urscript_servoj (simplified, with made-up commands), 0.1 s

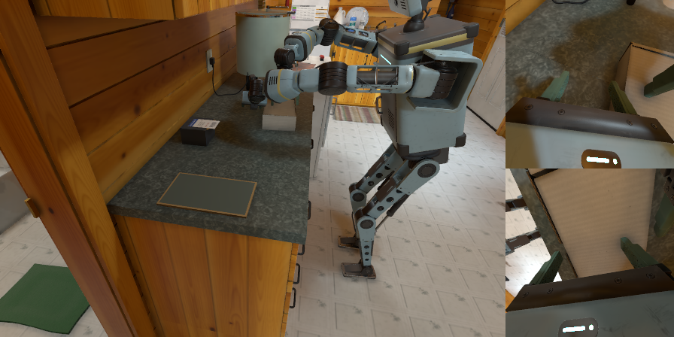R joints 122 7 -115 70 116 -77 -36, 535 -36 89, -8 -1 -100, 100 4 -8, 108. L joints 109 6 -126 39 -4 43 92, 690 -11 75, 22 -76 -61, -97 -19 -12, 74. Torso joints 474. Base. Camera 510 1249 564, 11 -82 -56, -99 -14 1
right: servoj([2.1220, 0.1296, -2.0043, 1.2253, 2.0172, -1.3456, -0.6370])
right: rq_move(5)
left: servoj([1.9050, 0.0988, -2.1957, 0.6862, -0.0622, 0.7562, 1.6045])
left: rq_move(84)
set_torso([0.474])
set_base([0.000, 0.000, 0.0000])

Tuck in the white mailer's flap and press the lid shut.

right: servoj([2.1053, 0.1215, -2.0042, 1.2068, 2.0368, -1.3698, -0.6492])
right: rq_move(6)
left: servoj([1.9052, 0.0970, -2.1957, 0.6826, -0.0622, 0.7587, 1.6049])
set_base([0.000, 0.000, -0.0001])
